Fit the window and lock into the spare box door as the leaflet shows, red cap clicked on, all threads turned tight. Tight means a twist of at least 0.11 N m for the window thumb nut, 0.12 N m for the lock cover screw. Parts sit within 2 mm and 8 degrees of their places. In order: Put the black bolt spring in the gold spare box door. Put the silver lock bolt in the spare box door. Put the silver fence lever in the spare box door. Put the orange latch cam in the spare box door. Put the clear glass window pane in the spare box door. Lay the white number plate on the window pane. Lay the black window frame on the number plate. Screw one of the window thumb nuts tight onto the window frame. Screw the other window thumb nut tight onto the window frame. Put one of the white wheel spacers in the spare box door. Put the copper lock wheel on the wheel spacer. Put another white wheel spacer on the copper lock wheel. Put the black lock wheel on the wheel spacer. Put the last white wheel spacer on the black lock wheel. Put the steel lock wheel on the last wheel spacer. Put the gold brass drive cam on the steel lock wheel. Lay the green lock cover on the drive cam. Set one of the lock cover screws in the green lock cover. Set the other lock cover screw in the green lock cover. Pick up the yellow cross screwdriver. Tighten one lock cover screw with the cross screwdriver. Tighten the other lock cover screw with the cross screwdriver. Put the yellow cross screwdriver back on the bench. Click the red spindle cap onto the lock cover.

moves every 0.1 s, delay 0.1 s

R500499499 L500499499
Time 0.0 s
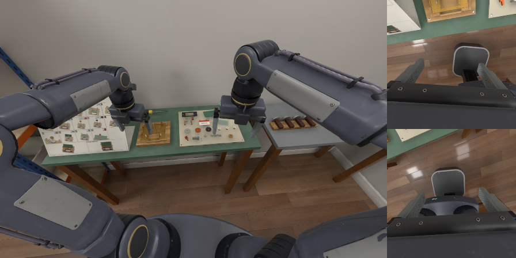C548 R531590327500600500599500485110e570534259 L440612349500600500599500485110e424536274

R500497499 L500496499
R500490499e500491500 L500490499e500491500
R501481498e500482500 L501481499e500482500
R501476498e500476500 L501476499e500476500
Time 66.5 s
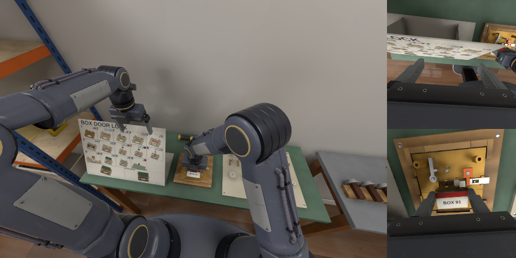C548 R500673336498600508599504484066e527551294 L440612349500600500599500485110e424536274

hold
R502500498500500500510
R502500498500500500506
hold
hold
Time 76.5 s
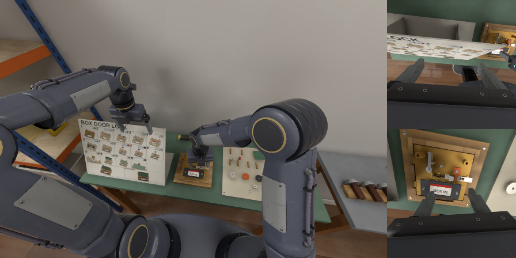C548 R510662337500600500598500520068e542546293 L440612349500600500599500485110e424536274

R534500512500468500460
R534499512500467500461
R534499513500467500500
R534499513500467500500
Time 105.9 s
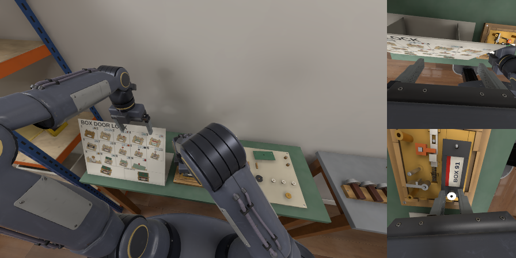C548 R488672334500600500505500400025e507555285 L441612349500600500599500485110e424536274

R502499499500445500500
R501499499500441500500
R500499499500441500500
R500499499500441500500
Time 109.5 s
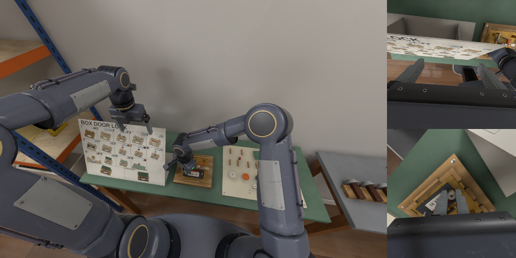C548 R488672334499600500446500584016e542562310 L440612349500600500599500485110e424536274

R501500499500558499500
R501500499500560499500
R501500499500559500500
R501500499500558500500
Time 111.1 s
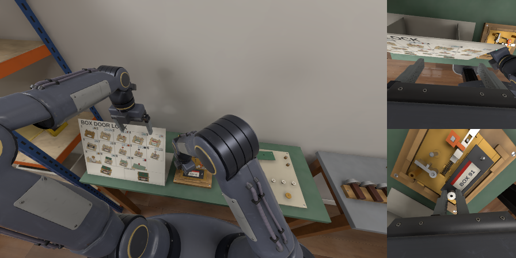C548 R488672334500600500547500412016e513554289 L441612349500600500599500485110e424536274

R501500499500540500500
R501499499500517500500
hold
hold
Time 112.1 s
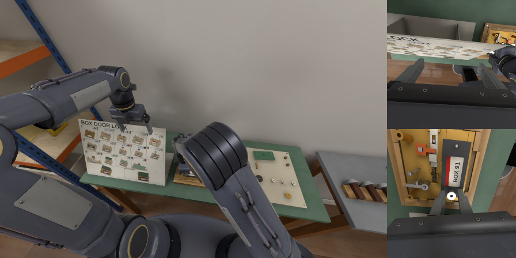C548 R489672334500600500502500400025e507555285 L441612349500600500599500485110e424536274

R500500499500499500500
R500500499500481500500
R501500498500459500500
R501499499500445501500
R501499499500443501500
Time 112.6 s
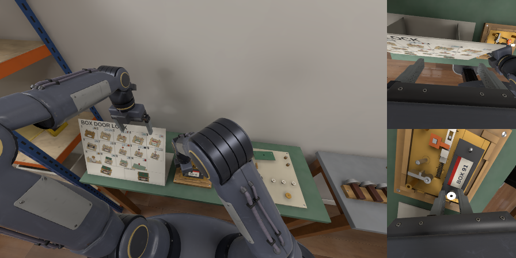C548 R488672334500600500547500412025e512554289 L441612349500600500599500485110e424536274

R501499499500441500500
R501499499501441500500
R500499499500442500500
R501499499500442500500
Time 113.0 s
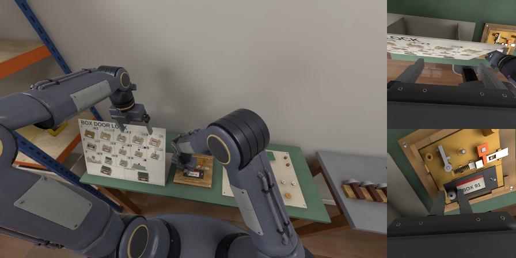C548 R488672334500600500597500476025e521554295 L440612349500600500599500485110e424536274

R501500499500441500500
R501499499500441501500
R501499499500441500500
R501499499500441500500
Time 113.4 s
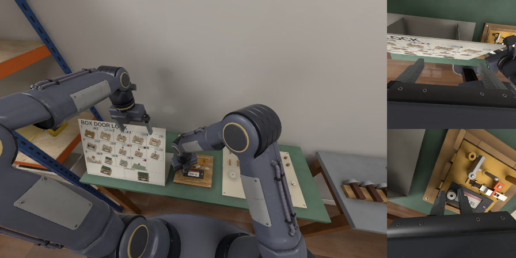C548 R488672334500600500583500555025e529555300 L440612349500600500599500485110e424536274

R500500499500441500500
R500500499500441500500
R501500499500442500500
R501499499500442500500
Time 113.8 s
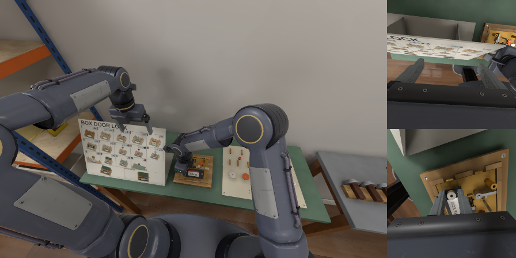C548 R488672334500600500515500599025e537558306 L440612349500600500599500485110e424536274

R501499499500441500500
R501499499500441500500
R501500498500442500500
R501500498500442500500
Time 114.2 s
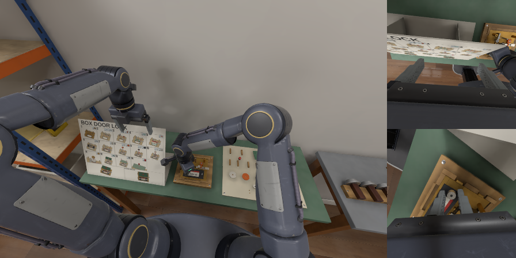C548 R488672334500600500445500583025e542562310 L440612349500600500599500485110e424536274

R501500499500441500500
R501499499500443500500
R500499499500460500500
R500499499500483500500
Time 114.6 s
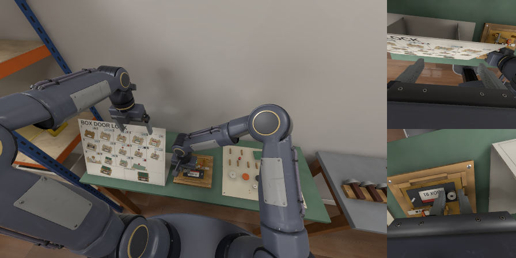C548 R488672334501600500401501514025e549568315 L440612349500600500599500485110e424536274

R500500499500496501500
R501500499500500501475
hold
hold
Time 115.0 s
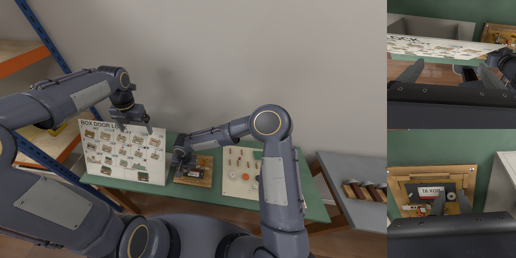C548 R488672334500600500401500511025e549568315 L440612349500600500599500485110e424536274

hold
hold
hold
R501499499500501500500
R501499499500519500500
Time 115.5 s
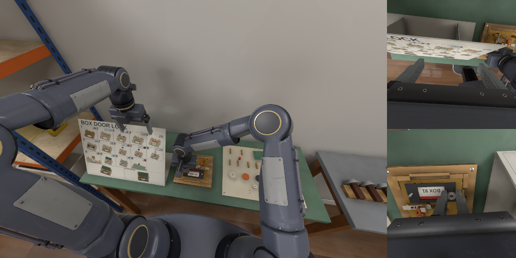C548 R488672334500600500401500511016e549568315 L440612349500600500599500485110e424536274

R501499499500541500500
R501499499500554499500
R501499499500559499500
R501499499500559500500
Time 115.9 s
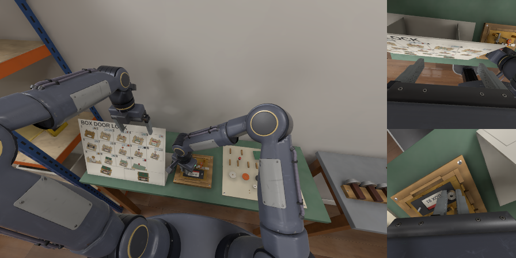C548 R488672334500600500430500571016e544563311 L440612349500600500599500485110e424536274

R501499499500558500500
R501499499500559500500
R501499499500559499500
R501499499500560499500
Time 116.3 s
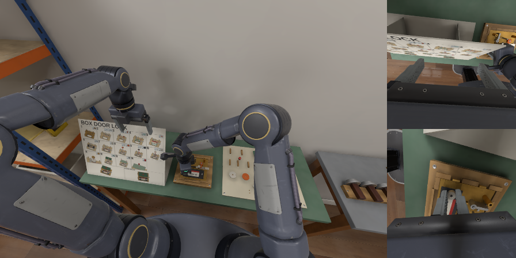C548 R488672334500600500505500600016e537559307 L440612349500600500599500485110e424536274

R501499499500559500500
R501499499500558500500
R501499499500558500500
R501499499500559500500
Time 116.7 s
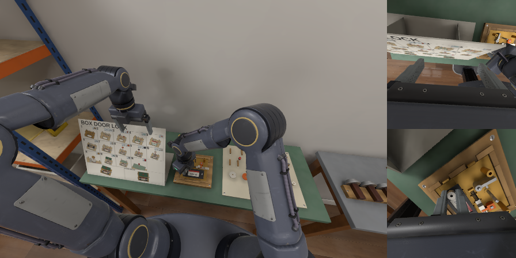C548 R488672334500600499578501563016e530556301 L440612349500600500599500485110e424536274

R501499499500558499500
R501499499500559499500
R501499499501559500500
R501499499501558500500
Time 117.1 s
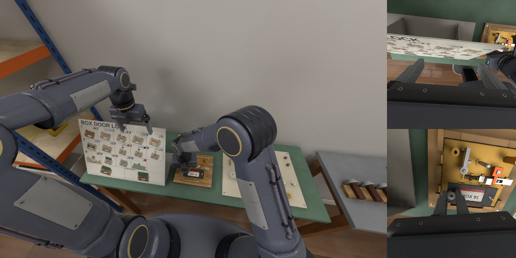C548 R488672334500600499600500495016e524554297 L440612349500600500599500485110e424536274

R501499499500559500500
R501499499500559500500
R501499499500558499500
R501499499500500500500
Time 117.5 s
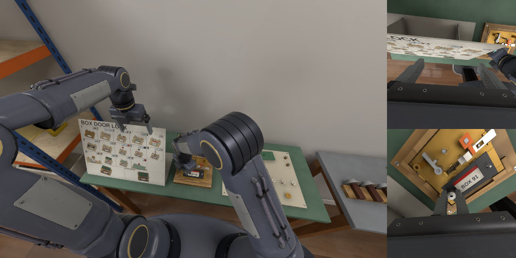C548 R488672334500600500565500424016e515554291 L441612349500600500599500485110e424536274

hold
hold
hold
hold
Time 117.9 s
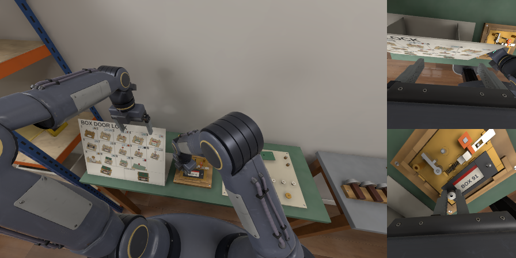C548 R488672334499600500571500430016e515554291 L441612349500600500599500485110e424536274

R501499499500500500510
hold
hold
hold
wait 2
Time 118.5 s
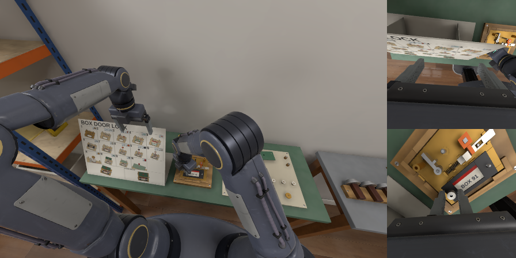C548 R488672334499600500571500430026e515554291 L441612349500600500599500485110e424536274

hold
R501495499
R501488499
R503480498500499500500
R507475497500497500503
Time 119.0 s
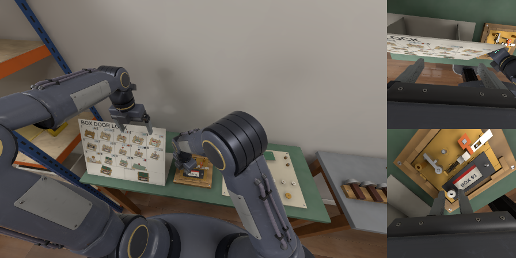C548 R489668334500600500571500430026e517552289 L441612349500600500599500485110e424536274

R519477495501493500500
R534488492500487500500
R547496490500483500500
R552499489500480500500
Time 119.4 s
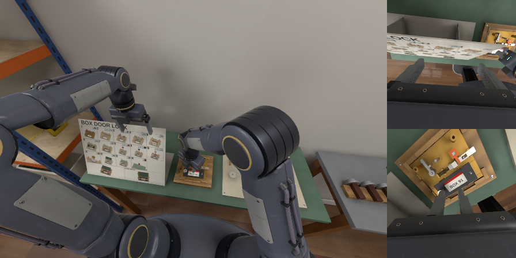C548 R501662331499600500582500442029e528545286 L441612349500600500599500485110e424536274

R555499488500479500500
R555500487500479500500
R555500488500479499500
R556500488500479499500
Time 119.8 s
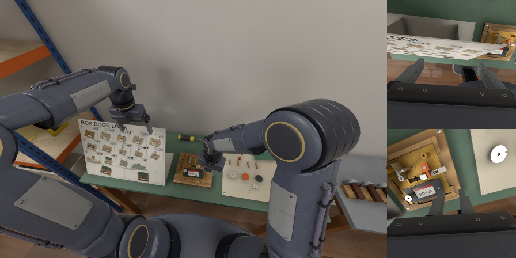C548 R523662327499600500595501469029e545541285 L440612349500600500599500485110e424536274

R555499488500479500500
R555499487500479500500
R555499488500479499500
R554500488500480499500
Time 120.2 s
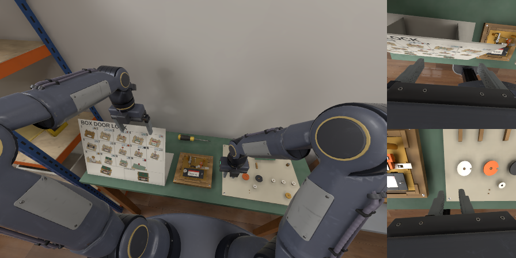C548 R545662322499600500600501499029e561539280 L440612349500600500599500485110e424536274

R555500488500479499500
R554500488500479500500
R549507489500481500500
R541519491500485499500
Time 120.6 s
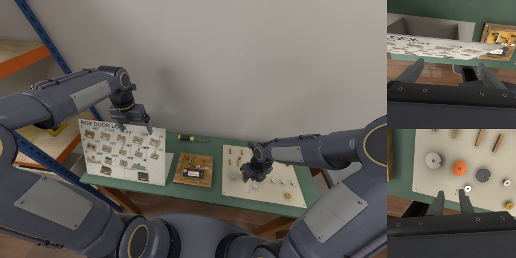C548 R565663318499600500597501524029e572539275 L440612349500600500599500485110e424536274

R525524494500490499500
R512522497
R503514499500498500500
R501507499
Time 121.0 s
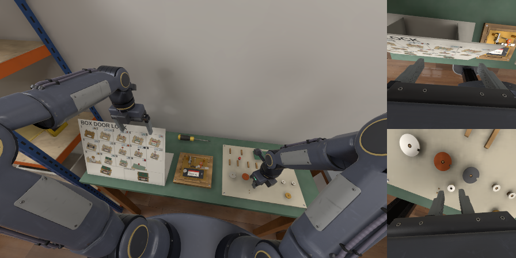C548 R574672316500600500593501536029e578543279 L440612349500600500599500485110e424536274

R500501499
hold
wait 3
R499499499
hold
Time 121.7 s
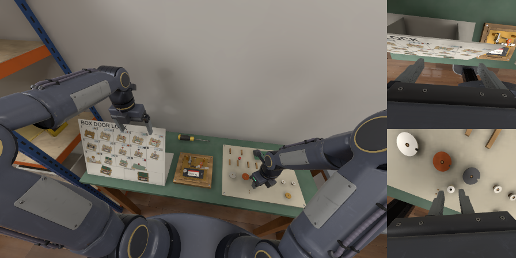C548 R574673316500600500593500536029e578544281 L440612349500600500599500485110e424536274

hold
R500501500
R499507500
R499514501501500499500
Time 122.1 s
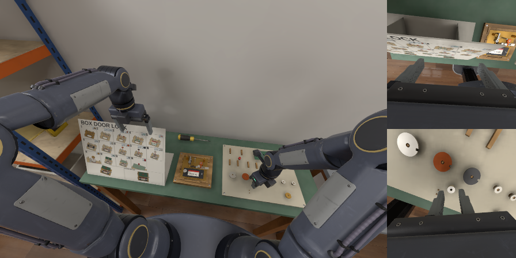C548 R573674316500600500593500536029e577544283 L440612349500600500599500485110e424536275

R499516500
R499513499
R500507499
hold
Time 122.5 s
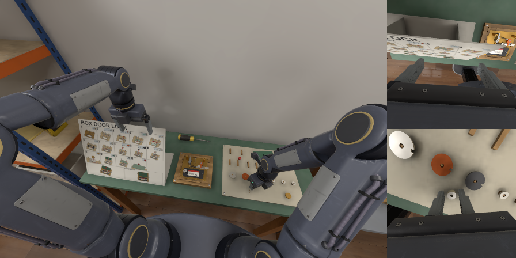C548 R573679316501600500593499536029e576547288 L440612349500600500599500485110e424536274

hold
R500500499500500500480
hold
hold
R500499499
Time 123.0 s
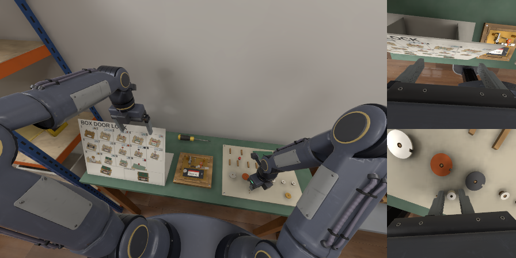C548 R573679316501600500593499536028e576547288 L440612349500600500599500485110e424536274

hold
hold
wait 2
R500491499
R499482500
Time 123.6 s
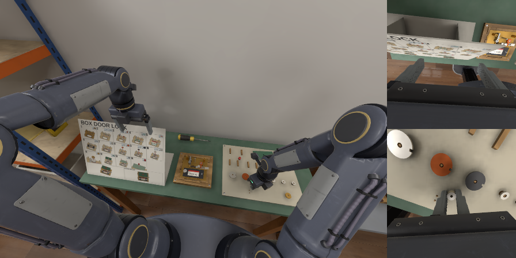C548 R573678316501600500593499536017e576547287 L440612349500600500599500485110e424536274

R497469500500499500500
R492462501500497500500
R478464503500490500500
R463473507500483500500
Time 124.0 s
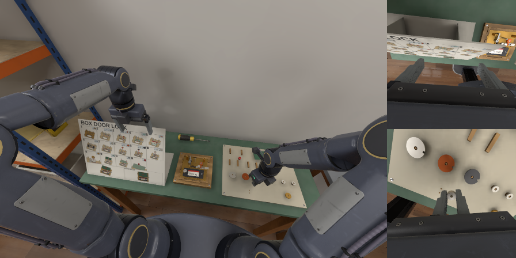C547 R569665317501600501591499541017e576540275 L440612349500600500599500485110e424536275

R452486510500477500500
R447495511500475501500
R444500511500474501500
R444500511500474501500
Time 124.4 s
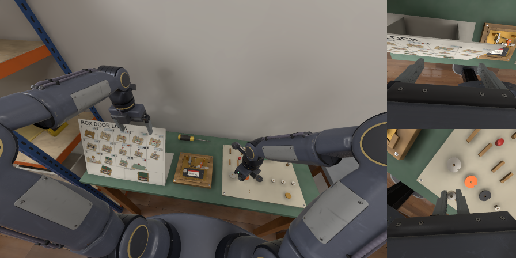C548 R549661322500600500572500569017e569540279 L440612349500600500599500485110e424536275

R445500511500474500500
R446500510500475500500
R445500511500474501500
R447500511500475501500
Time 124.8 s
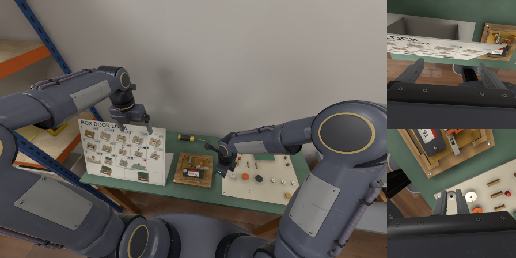C548 R529661326501600500546500589017e562542286 L440612349500600500599500485110e424536274

R453506509500478501500
R461513507500482500500
R476517504500489500500
R490517502501495501500
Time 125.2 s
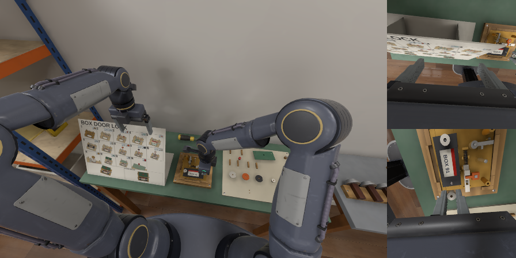C548 R510665330500600499518500598017e552548296 L440612349500600500599500485110e424536274

R499511500
hold
R501499499500500500500
hold
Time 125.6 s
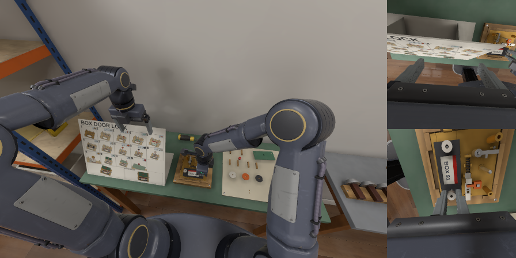C548 R509669331500600500516500599017e550550299 L440612349500600500599500485110e424536274

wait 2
R501500499
R501501500
R501502500
R500502499
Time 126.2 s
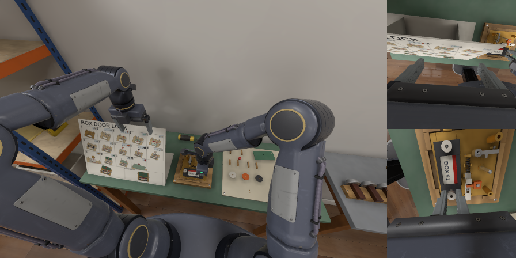C548 R509669331500600500516500599017e549551300 L440612349500600500599500485110e424536274

hold
R500501498
R501501499
hold
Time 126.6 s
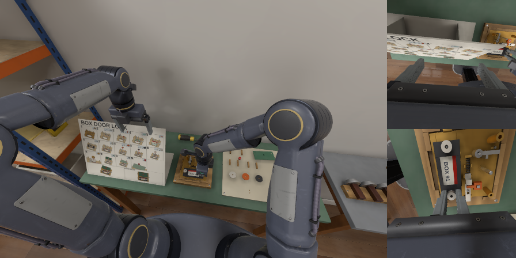C548 R509670331500600500516500599017e549551300 L440612349500600500599500485110e424536274

R501500499
R501500499
R501501499
R501502499
R500503499
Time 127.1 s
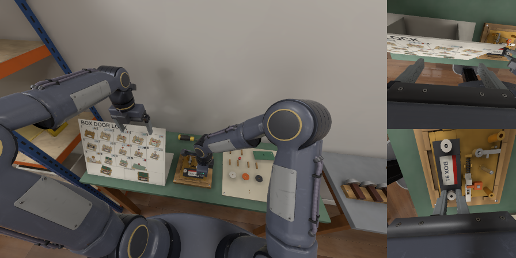C548 R509671331500600500516500599017e549551300 L440612349500600500599500485110e424536274

R500503499
hold
hold
hold
R500499499500521500500
